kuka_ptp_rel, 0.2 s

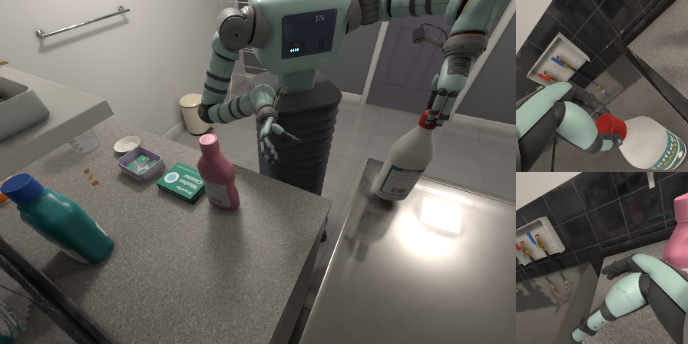R joints -2 29 -25 140 -1 -82 146, 416 -196 204, 79 49 -38, 53 -85 0, 81, tips 13 -11 103, 18 88 105, 3 90 105. L joints 93 49 -73 86 106 -71 44, 558 70 339, 0 0 -100, -81 58 0, 27, tips 12 -15 104, 17 -55 105, 3 -56 105. Torso joints 397. Camera 892 -381 644, -68 14 -72, 26 96 -6

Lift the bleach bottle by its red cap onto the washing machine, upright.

R: PTP_REL {A1 -0.07, A2 0.06, A3 -0.02, A4 -0.11, A5 -0.11, A6 0.19, A7 0.06}
L: PTP_REL {A1 -1.22, A2 2.53, A3 -0.53, A4 -0.33, A5 -1.95, A6 0.19, A7 2.53}
L: GRIP(12.3)
